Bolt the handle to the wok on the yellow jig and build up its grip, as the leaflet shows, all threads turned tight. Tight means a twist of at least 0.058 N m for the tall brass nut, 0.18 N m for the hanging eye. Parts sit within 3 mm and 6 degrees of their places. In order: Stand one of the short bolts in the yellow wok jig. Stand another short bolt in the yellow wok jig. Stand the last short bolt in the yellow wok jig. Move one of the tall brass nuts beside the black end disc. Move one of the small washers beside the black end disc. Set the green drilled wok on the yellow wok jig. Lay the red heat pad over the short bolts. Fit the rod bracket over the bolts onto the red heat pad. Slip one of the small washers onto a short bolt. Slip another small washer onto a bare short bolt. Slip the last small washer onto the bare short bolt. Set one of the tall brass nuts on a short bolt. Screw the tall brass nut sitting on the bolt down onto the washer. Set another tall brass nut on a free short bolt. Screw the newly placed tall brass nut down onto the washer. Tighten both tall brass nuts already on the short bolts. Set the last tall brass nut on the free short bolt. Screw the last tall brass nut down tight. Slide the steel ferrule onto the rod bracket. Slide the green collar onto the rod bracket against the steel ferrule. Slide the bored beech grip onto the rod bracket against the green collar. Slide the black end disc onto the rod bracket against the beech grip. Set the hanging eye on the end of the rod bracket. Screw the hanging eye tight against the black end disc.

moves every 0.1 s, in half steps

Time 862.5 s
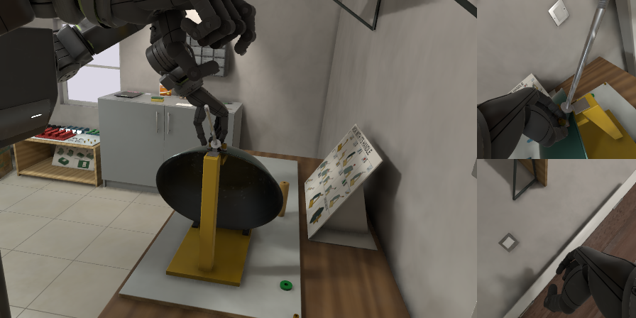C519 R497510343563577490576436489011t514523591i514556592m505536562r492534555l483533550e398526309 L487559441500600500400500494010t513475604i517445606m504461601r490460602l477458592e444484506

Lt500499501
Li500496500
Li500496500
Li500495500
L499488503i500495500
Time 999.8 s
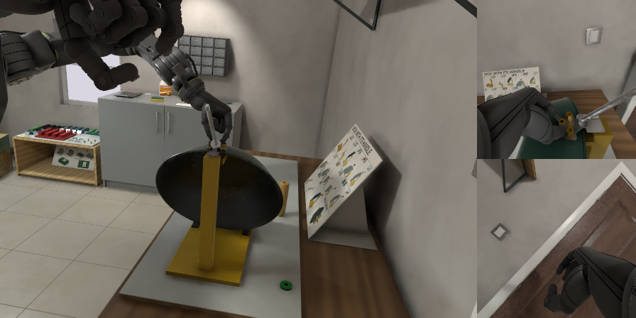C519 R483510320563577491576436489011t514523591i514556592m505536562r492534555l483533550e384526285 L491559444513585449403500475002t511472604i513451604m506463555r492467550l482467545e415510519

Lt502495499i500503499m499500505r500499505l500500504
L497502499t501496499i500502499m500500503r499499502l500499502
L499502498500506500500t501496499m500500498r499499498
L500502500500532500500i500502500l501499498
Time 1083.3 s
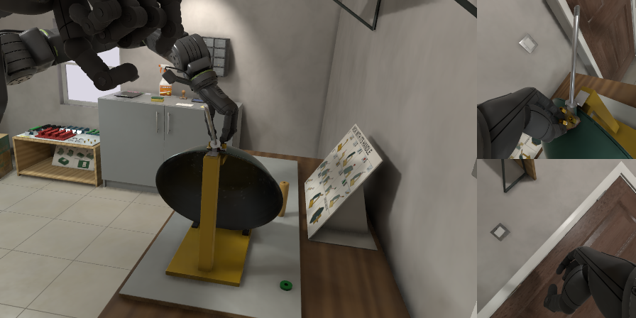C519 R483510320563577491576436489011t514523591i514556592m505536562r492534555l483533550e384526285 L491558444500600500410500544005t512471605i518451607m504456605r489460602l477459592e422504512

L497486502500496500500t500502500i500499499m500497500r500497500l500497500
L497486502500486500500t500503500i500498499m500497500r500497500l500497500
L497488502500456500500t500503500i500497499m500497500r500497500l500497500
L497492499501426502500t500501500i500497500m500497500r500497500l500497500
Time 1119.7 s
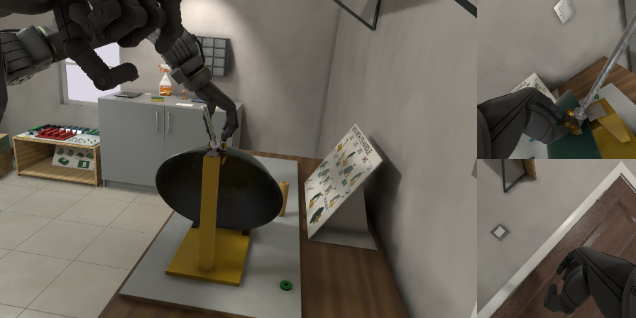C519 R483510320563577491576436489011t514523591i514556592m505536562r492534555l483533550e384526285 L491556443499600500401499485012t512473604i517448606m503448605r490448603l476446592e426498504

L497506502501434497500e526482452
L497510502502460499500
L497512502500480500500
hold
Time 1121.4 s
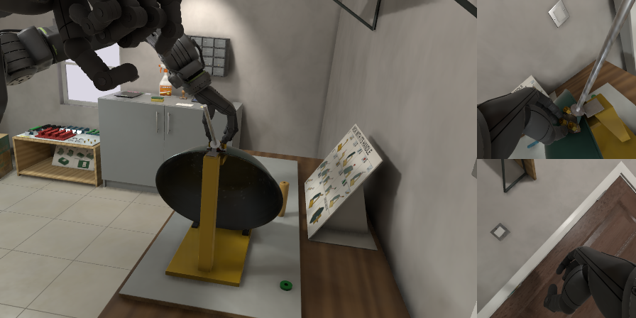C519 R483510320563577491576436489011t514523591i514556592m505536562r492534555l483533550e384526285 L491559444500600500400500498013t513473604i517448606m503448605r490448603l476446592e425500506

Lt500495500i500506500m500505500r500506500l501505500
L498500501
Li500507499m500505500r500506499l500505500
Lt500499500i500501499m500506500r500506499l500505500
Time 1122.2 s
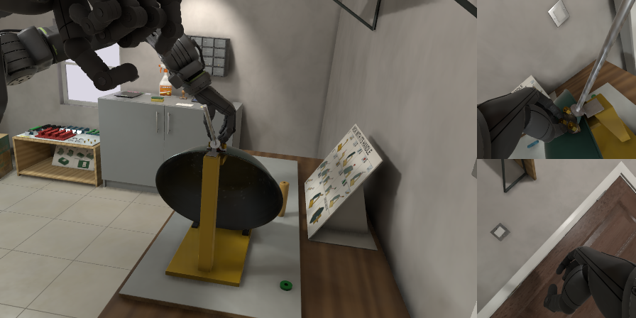C519 R483510320563577491576436489011t514523591i514556592m505536562r492534555l483533550e384526285 L491559444500600500400500498003t513469604i518452606m503456604r490459602l476457592e425500506

Li499513495
Li499514495
hold
Lt504486495i498515495
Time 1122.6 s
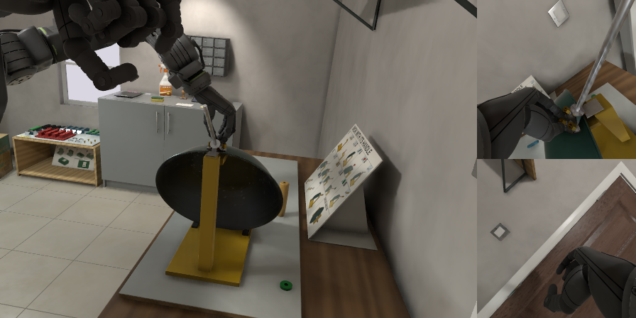C519 R483510320563577491576436489011t514523591i514556592m505536562r492534555l483533550e384526285 L491559443500600500400500498000t511467603i519452606m504457603r490460602l477458592e425500506

Li497515494m500501500l500501500
hold
hold
L497500502t506485494
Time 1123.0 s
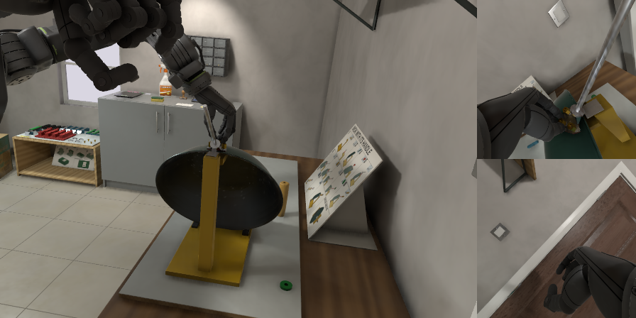C519 R483510320563577491576436489011t514523591i514556592m505536562r492534555l483533550e384526285 L491559443500600500400500498000t511467604i517452606m504458603r490460602l476459592e425500505

hold
hold
hold
hold
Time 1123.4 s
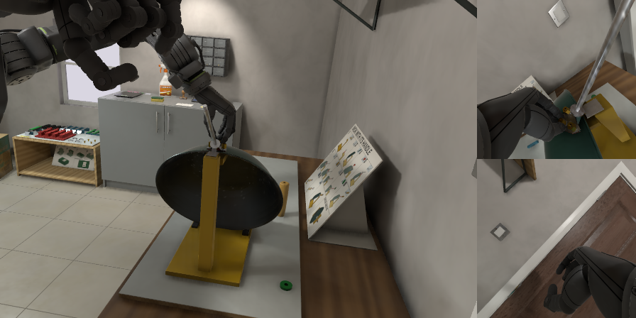C519 R483510320563577491576436489011t514523591i514556592m505536562r492534555l483533550e384526285 L491559443500600500400500498000t512467604i517451607m504458604r490460602l476459592e425500506

L497500502500522500500e494500506
L498500501500538500500
L497500502500538500500
hold
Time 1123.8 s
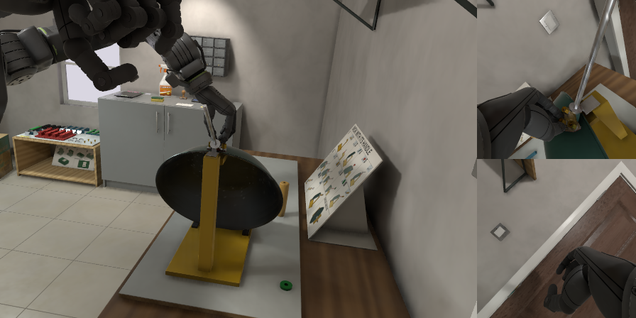C519 R483510320563577491576436489011t514523591i514556592m505536562r492534555l483533550e384526285 L491559443500600500401500513000t512467604i517451607m504458603r490460602l476459592e424501508

hold
L498498501
hold
Lt504486495
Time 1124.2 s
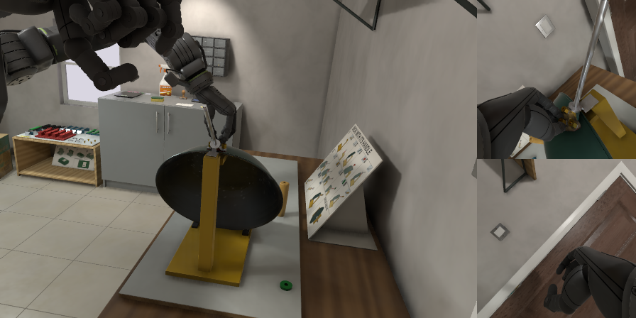C519 R483510320563577491576436489011t514523591i514556592m505536562r492534555l483533550e384526285 L491559443500600500401500517000t513467604i517451607m504458603r490460602l476459592e423501508

hold
hold
L497500499500522500500
L498500501500540500500
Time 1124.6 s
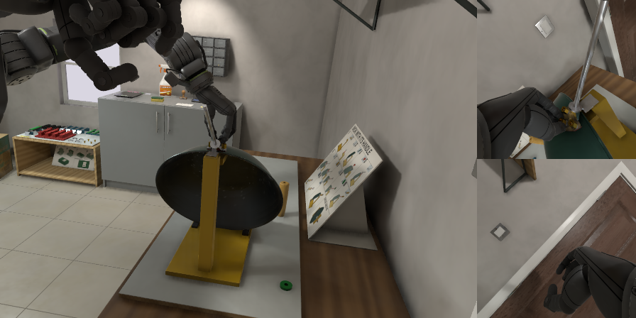C519 R483510320563577491576436489011t514523591i514556592m505536562r492534555l483533550e384526285 L491559443500600500401500517000t513468604i517451607m504458603r490460602l476459592e423501508

L498500501500538500500
hold
hold
hold
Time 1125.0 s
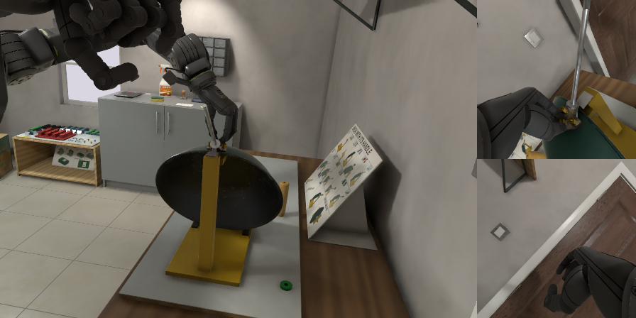C519 R483510320563577491576436489011t514523591i514556592m505536562r492534555l483533550e384526285 L491559443500600500406500535000t513468604i517451607m504458603r490460602l476459592e422503510

hold
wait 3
Lt502493498i500509497
L497498502t500499500i500501500
Lt500501500i500499500m500499500r500499500l500499500
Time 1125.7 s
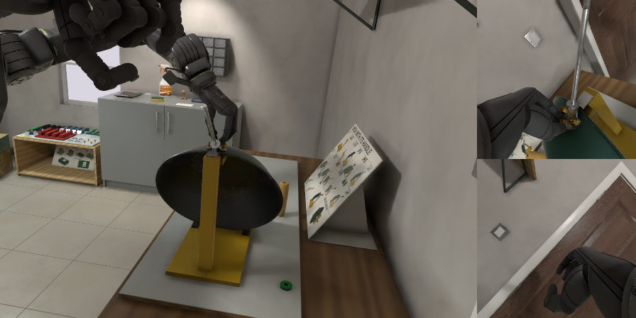C519 R483510320563577491576436489011t514523591i514556592m505536562r492534555l483533550e384526285 L491559443500600500406500535001t513468604i517451607m504458603r490460602l476459592e422503510

Lt500501500i500498500m500498500r500498500l500498500
Lt500502499i500498499m500497500r500497500l500497500
Lt500503499i500497499m500496500r500496500l500496500
Lt500504500i499496500m500496501r500496500l500496500
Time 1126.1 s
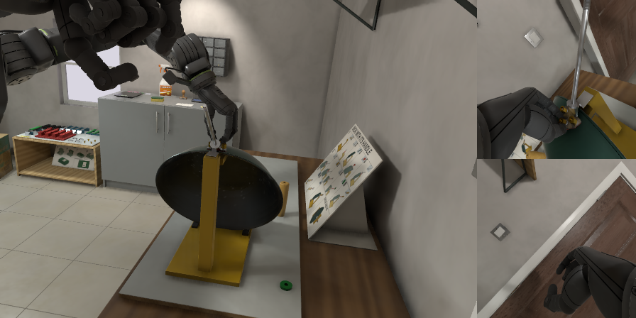C519 R483510320563577491576436489011t514523591i514556592m505536562r492534555l483533550e384526285 L491559444500600500406500535006t513471604i517448606m504456603r490457602l476456592e422503510

Lt500502500i499495500m500497500
hold
Li500499500m500498500r500497500l500497500
L497496499i501501500m500497501r500494500l500495500
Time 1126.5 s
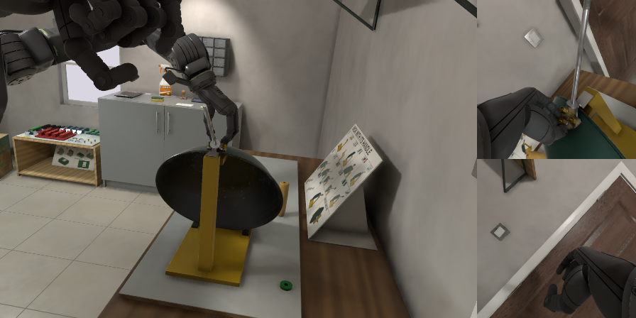C519 R483510320563577491576436489011t514523591i514556592m505536562r492534555l483533550e384526285 L491559444499600500406500535012t513473604i516444606m504452603r490454602l476453592e422503510

L498492501i501502500l500495500
L498488501500498500500
L497486502500494500500
L496486501500478500500
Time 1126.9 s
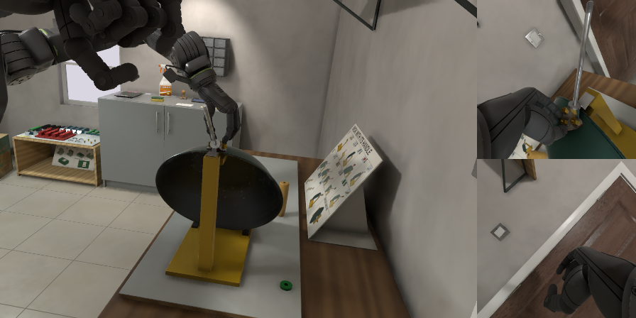C519 R483510320563577491576436489011t514523591i514556592m505536562r492534555l483533550e384526285 L491558444499600500406500535012t513473604i517446606m504450604r490448602l476448592e422503510

L497490499500452500500i500501500l500498500e511476476
L497494499500428500500i500502500m500499501e519468461
L497498499502416499500m499498501
L497502499502418499500
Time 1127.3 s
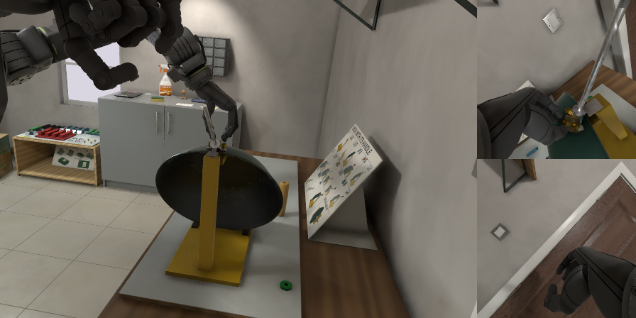C519 R483510320563577491576436489011t514523591i514556592m505536562r492534555l483533550e384526285 L491556444499600500400499500012t513473604i517447606m504449605r490448602l476446592e424499506

L497504499502432499500i500501499
L497508499502452499500t500501501
L496510501500472500500
L497510502
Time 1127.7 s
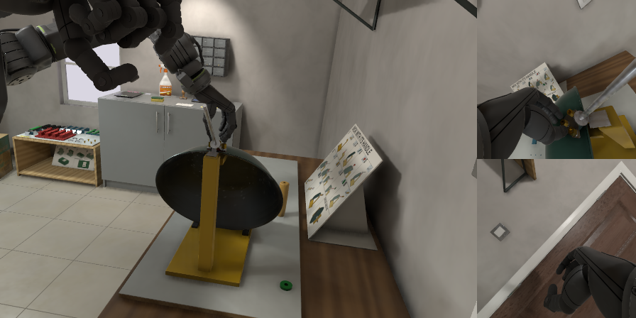C519 R483510320563577491576436489011t514523591i514556592m505536562r492534555l483533550e384526285 L491558443500600500405500468012t513474605i517448605m503448605r490448602l476446592e428497499

hold
hold
hold
L497500499
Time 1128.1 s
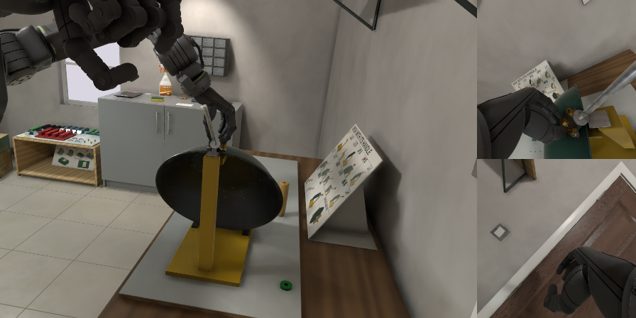C519 R483510320563577491576436489011t514523591i514556592m505536562r492534555l483533550e384526285 L491558444499600500406499466012t512473605i517448605m503448605r490448602l476446592e428497499

hold
hold
hold
L498500501500496500500t500496500i500502500m500503500r500502500l501503500
L498502501500494500500t500494500i500504500m500505500r500504500l501505500
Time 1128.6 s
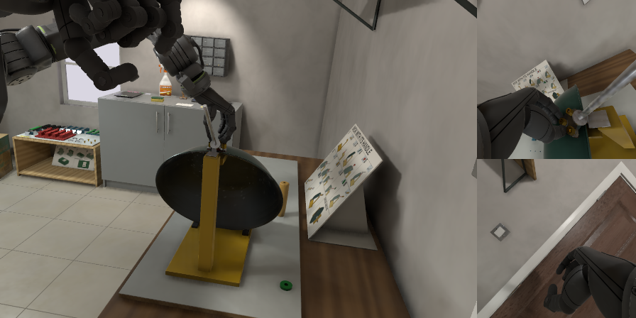C519 R483510320563577491576436489011t514523591i514556592m505536562r492534555l483533550e384526285 L491559444499600500406499466010t512472605i517449605m503450605r490449602l477447592e429497499

Lm500505500r500504500l500505500
L497500499499500498500t500499500i501500500m500506500r500505500l500505500
L497500499499526498500m500506500r500505500l500505500e492502513
L498500501500552500500t501495498i500503499m500500499r500505500l500505500
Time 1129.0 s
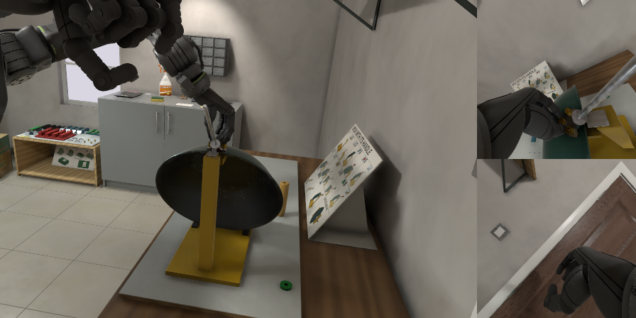C519 R483510320563577491576436489011t514523591i514556592m505536562r492534555l483533550e384526285 L491559443500600500404499471005t512470605i518449606m503457606r490455602l477454592e428497499

L499500503502572499500t502490497i499506499m501500499
L499498503500580500500t502492498m500498499
L498498501499584498500i500506498e475524545
L498498501499578498500t501493498i500507498
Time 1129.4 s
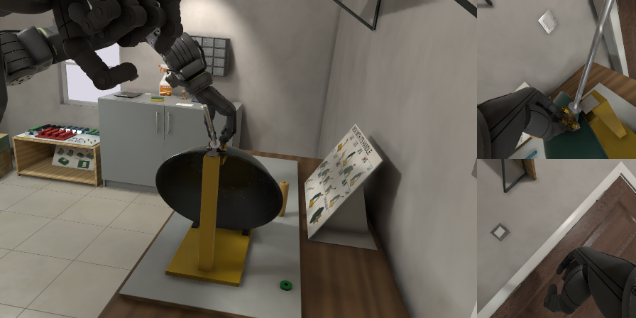C519 R483510320563577491576436489011t514523591i514556592m505536562r492534555l483533550e384526285 L491559443499600500402499517003t513468604i518450606m503455604r490457602l477456592e424501507

L501498502499556498500t501492497i500507497m500501499
L500498500499530498500t501490497i499508498
Lt500494498i500506498m501500500
Lt500496499i500504499m500499501
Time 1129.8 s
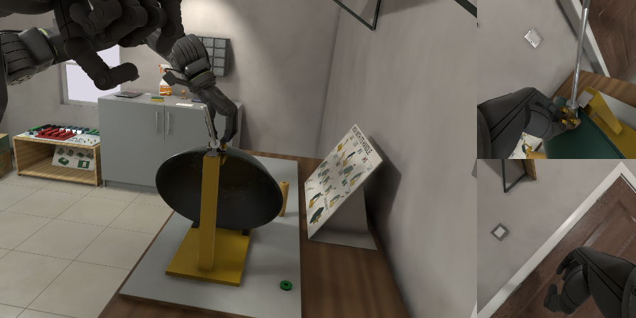C519 R483510320563577491576436489011t514523591i514556592m505536562r492534555l483533550e384526285 L491559444500600500406500535002t513468605i517450606m504455604r490457602l477456592e422503510

hold
Lt500494498
Lt500493498i500505498
Lt500492497m500501500
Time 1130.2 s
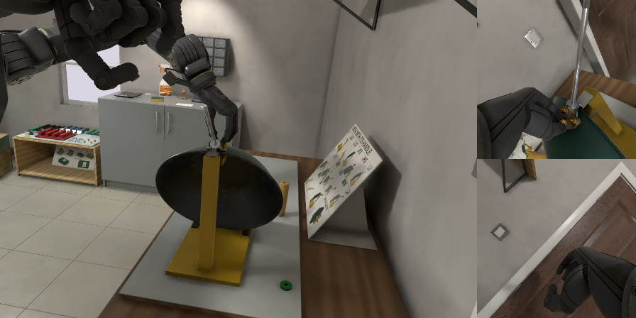C519 R483510320563577491576436489011t514523591i514556592m505536562r492534555l483533550e384526285 L491559444500600500406500535003t513468605i518450606m503455605r490457602l477456592e422503510

Lt500491497i500506498
Lt501490497
Li500507498
Lt501490497
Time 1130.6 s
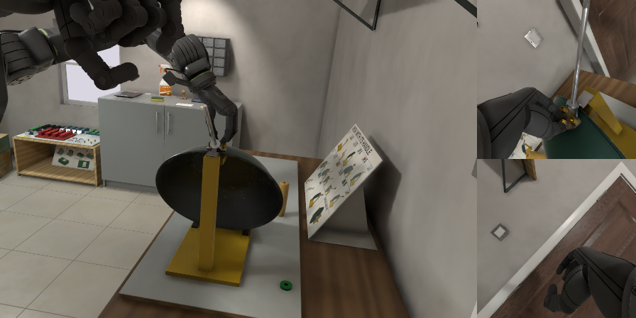C519 R483510320563577491576436489011t514523591i514556592m505536562r492534555l483533550e384526285 L491559444500600500406500535002t512467604i518450606m503456605r490457602l477456592e422503510

hold
hold
hold
hold
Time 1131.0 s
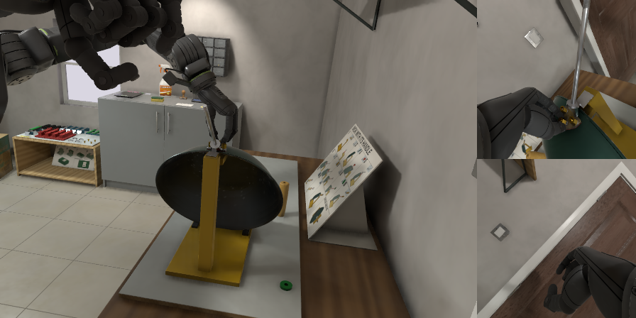C519 R483510320563577491576436489011t514523591i514556592m505536562r492534555l483533550e384526285 L491559444500600500406500535002t512467604i518450606m503456605r490457602l477456592e422503510

hold
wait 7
L497498499t501492498i499506498
L497496499t500497499i500502499
L497492499t500501500i500499500
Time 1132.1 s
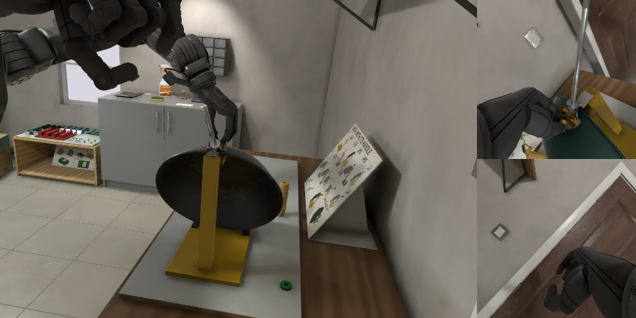C519 R483510320563577491576436489011t514523591i514556592m505536562r492534555l483533550e384526285 L491559444500600500406500535002t512468605i518450606m503456605r490457602l477456592e422503510

L497488499t500501500m500498500r500498500l500498500
L497484499500496500500t500502500i500498500m500497500r500497500l500497500
L498484501500488500500t500502500i500497500m500496500r500496500l500496500
L497488499500462500500t500503500i500496500m500496500r500496500l500496500
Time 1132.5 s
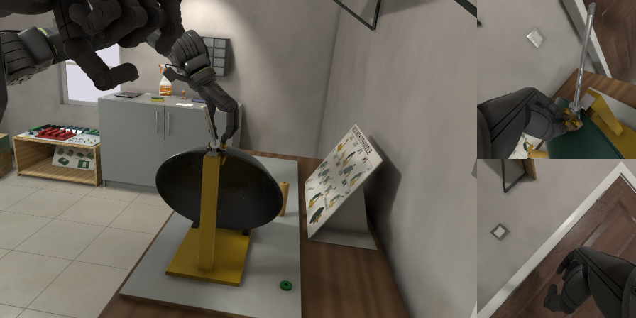C519 R483510320563577491576436489011t514523591i514556592m505536562r492534555l483533550e384526285 L491557444500600500406500533007t512470605i518448606m503453604r490455602l477454592e422502510

L496494501500436500500t500503500i500499500m500496501r500493500l500493500
L496498501500418500500i500501500m500497501l500494500e526468452
L497500499500412500500l500495500
L497502499502420499500t501501500i500502500m500499500
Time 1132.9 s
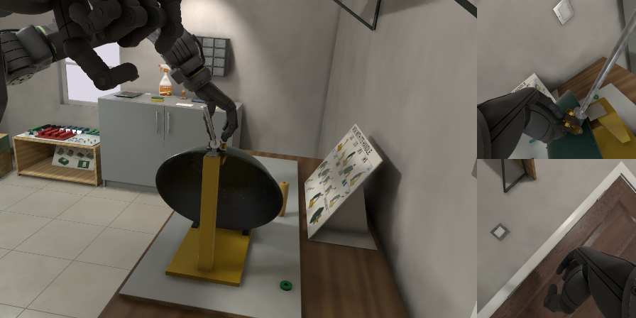C519 R483510320563577491576436489011t514523591i514556592m505536562r492534555l483533550e384526285 L491557443499600499401499486012t512473605i518447606m503449605r490448602l477446592e425498504

L497506499502436499500m500499500
L497510502502460499500
L497512502
L497508502500494500500
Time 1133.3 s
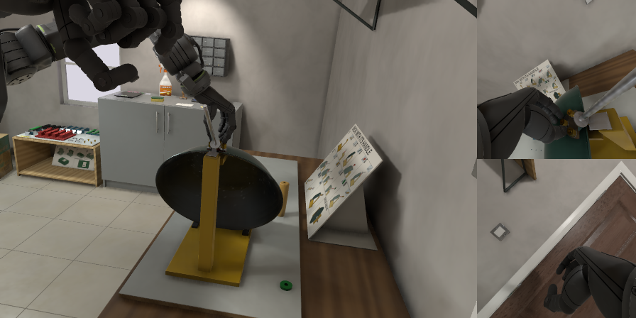C519 R483510320563577491576436489011t514523591i514556592m505536562r492534555l483533550e384526285 L491558444500600500407500464012t513473605i518448606m503448605r490448602l476446592e428496498

hold
hold
hold
L497502499500498500500t500497500i500504500m500503500r500502500l500503500
L497502499500496500500t500494500i500506500m500505500r500504500l500505500
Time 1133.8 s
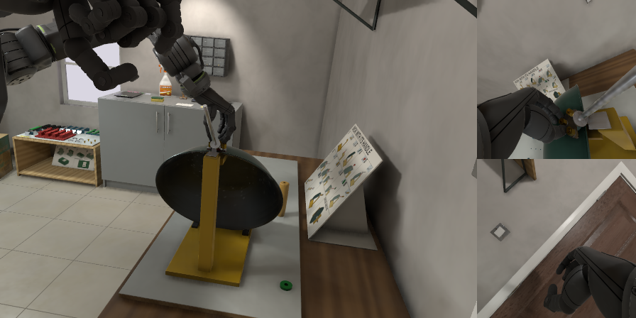C519 R483510320563577491576436489011t514523591i514556592m505536562r492534555l483533550e384526285 L491559443500600500407500463009t512472605i518450606m503450605r490449602l476447592e429496498

Li500507500m500505500r500505500l500505500
Lt500499500i500502499m500506500r500505500l501505500
L497500502m500506500r500505500l501505500
Lt501494498i499507498m500501499r500508500l500507500
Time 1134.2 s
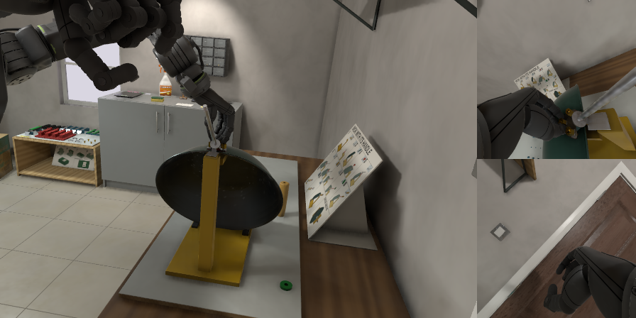C519 R483510320563577491576436489011t514523591i514556592m505536562r492534555l483533550e384526285 L491559443500600500408500462004t512471605i518451606m503457606r490455602l477454592e429496497

L497500502t502488496i499510497m500500498l500506500
Lt502483494i499513496m500500498
Lt502483494
Li499513495
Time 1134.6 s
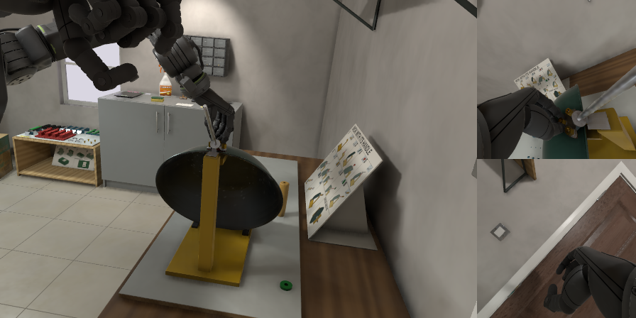C519 R483510320563577491576436489011t514523591i514556592m505536562r492534555l483533550e384526285 L491559443500600500408500462000t510467604i518451607m503457604r490460602l477459592e429496498

Lt504486495i499514495
hold
hold
hold
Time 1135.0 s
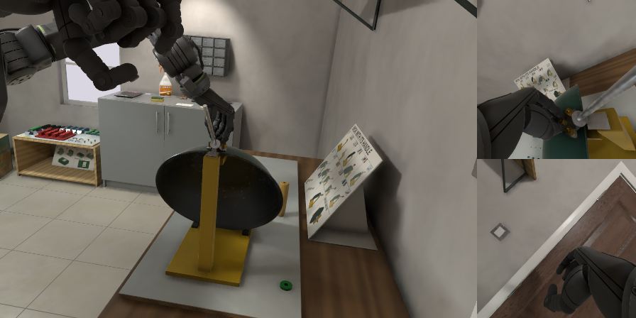C519 R483510320563577491576436489011t514523591i514556592m505536562r492534555l483533550e384526285 L491559443500600500408500462000t510467604i519452607m503457604r490461602l477459592e429496498

L498500501500516500500e494500506
L498500501500534500500
L497500502500546500500t506486495
L498500504500546500500
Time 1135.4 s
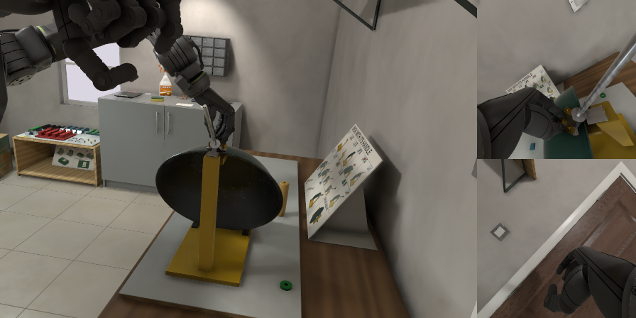C519 R483510320563577491576436489011t514523591i514556592m505536562r492534555l483533550e384526285 L491559443500600500402500479000t510466604i519452607m503457604r490461602l477459592e427497500

L499500503500534500500
L498500501
hold
hold
hold
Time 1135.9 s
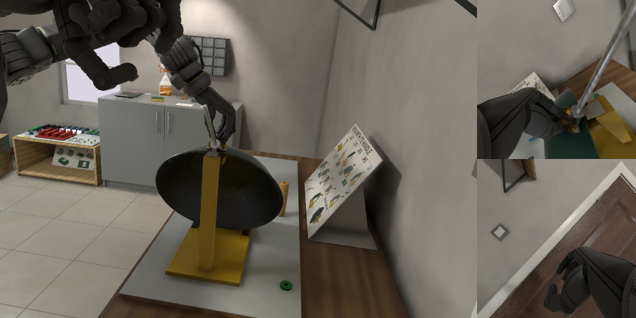C519 R483510320563577491576436489011t514523591i514556592m505536562r492534555l483533550e384526285 L491559443500600500400500491000t511466604i519452607m503457604r490461602l477459592e426498504

L498500501500526500500t507487495
L498500501500550500500e486512526
L498500501499548498500
hold
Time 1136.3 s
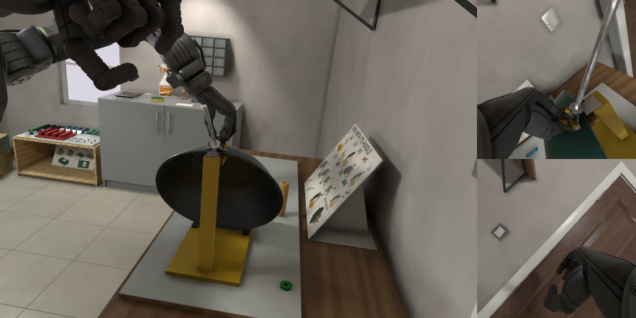C519 R483510320563577491576436489011t514523591i514556592m505536562r492534555l483533550e384526285 L491559444500600500400500507000t511467604i519451607m503457603r490461602l477459592e424500507

hold
hold
hold
hold
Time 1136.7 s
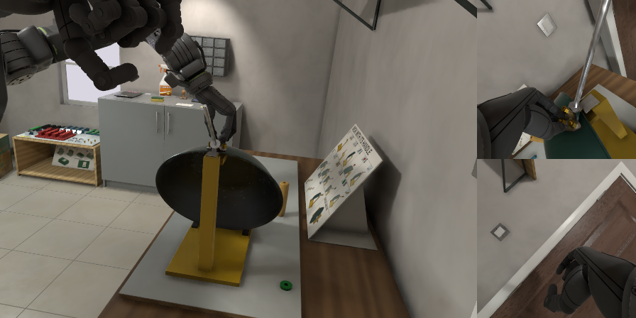C519 R483510320563577491576436489011t514523591i514556592m505536562r492534555l483533550e384526285 L491559444500600500401500515000t512467604i519451607m503457603r490461602l477459592e423500508

L498500501501524502500
L498498501500544500500
L498498501500542500500
hold
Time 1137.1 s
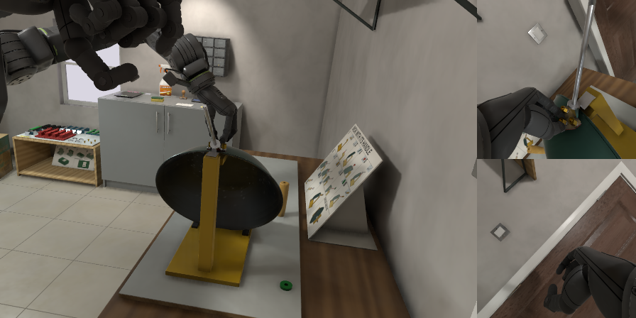C519 R483510320563577491576436489011t514523591i514556592m505536562r492534555l483533550e384526285 L491559444500600500404500529000t512467604i519451607m503457603r490461602l477459592e422502510

Lt507486495i497515494
hold
hold
hold
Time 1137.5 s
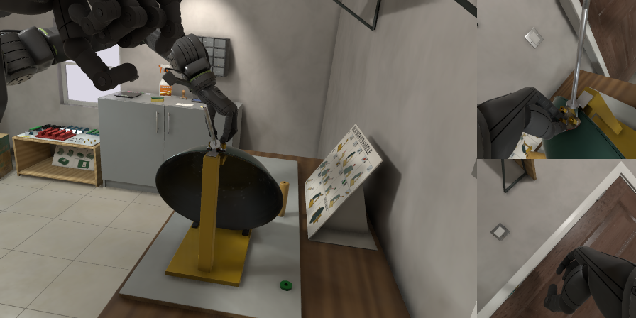C519 R483510320563577491576436489011t514523591i514556592m505536562r492534555l483533550e384526285 L491559443500600500406500535001t513468605i516451607m503457603r490461602l477459592e422503510

L498500501t504485494i501514495
hold
hold
Lt502485494i499515494
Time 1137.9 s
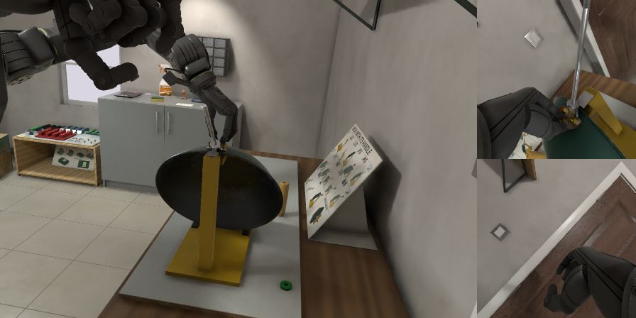C519 R483510320563577491576436489011t514523591i514556592m505536562r492534555l483533550e384526285 L491559444500600500406500535001t514468605i518451607m503457603r490461602l477459592e422503510

hold
Lt502490497i499511497
Lt501497499i501503499
L497498502t501501500i501499500m500499500r500499500l500499500
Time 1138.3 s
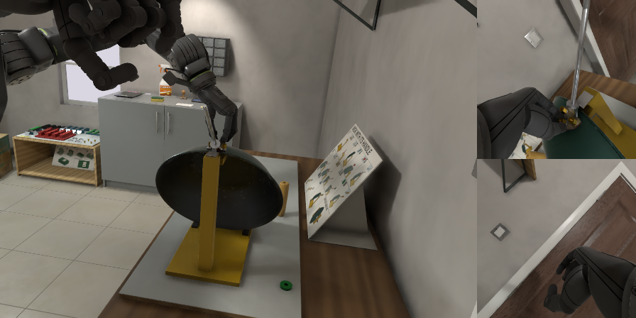C519 R483510320563577491576436489011t514523591i514556592m505536562r492534555l483533550e384526285 L491559443500600500406500535002t513468605i517451607m503457603r490461602l477459592e422503510

Lt501501500i500499500m500498500r500498500l500498500
L497498499t501502500i500498500m500497500r500497500l500497500
Lt501502500i500497500m500497500r500497500l500497500
Lt500504500i500495499m500495501r500493500l500495500
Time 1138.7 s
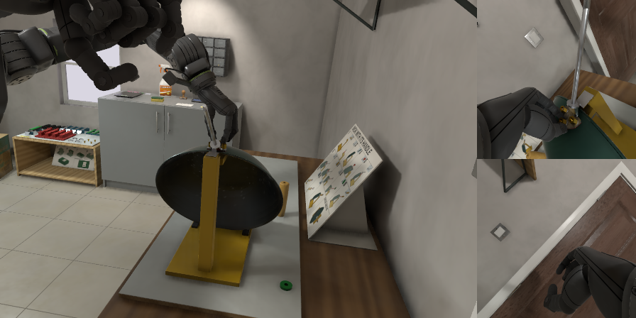C519 R483510320563577491576436489011t514523591i514556592m505536562r492534555l483533550e384526285 L491559444500600500406500535006t513470605i518449607m503454603r490458602l477457592e422503510

Li500495499m500495501r500490500l500492500
Li500497498m500496501
Lt499500500l500494500
Li500500499m500499501
